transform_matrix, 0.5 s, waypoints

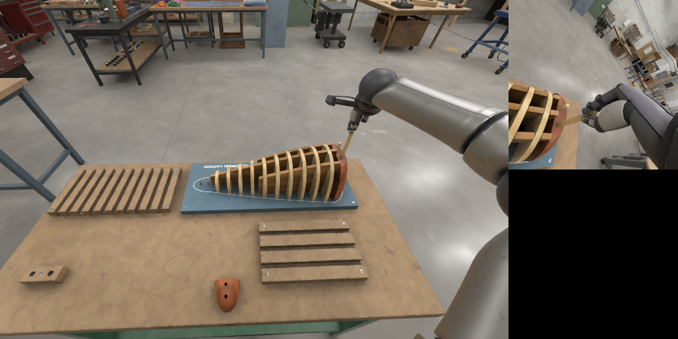R 636 -312 292, 4 -2 -100, 86 -50 5, 1, tips 11 32 104, 19 41 105, 4 50 105, -8 36 47. Base. Camera 132 -5 652, 69 -2 -72, -3 -100 0
matrix: 0.500 0.865 0.043 0.636 0.866 -0.500 -0.021 -0.312 0.003 0.048 -0.999 0.292; gripper: 0.001; thumb: 0.011 0.032 0.104; index: 0.019 0.041 0.105; middle: 0.004 0.050 0.105; ring: -0.008 0.036 0.047
base: 0.000 0.000 0.000

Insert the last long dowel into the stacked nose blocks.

matrix: 0.500 0.865 0.043 0.636 0.866 -0.500 -0.022 -0.313 0.002 0.048 -0.999 0.277; gripper: 0.000; thumb: 0.009 0.040 0.101; middle: 0.004 0.040 0.101
